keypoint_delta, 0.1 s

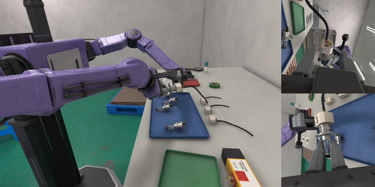R 68 227 567, 48 55 69, 13 73 -67, 15. L 140 226 624, -16 -7 -98, -10 -99 9, 52. Camera 382, -3 38 92, 100 7 0

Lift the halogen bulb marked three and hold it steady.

R500500500501511490497489510 L500500500500499500500499500
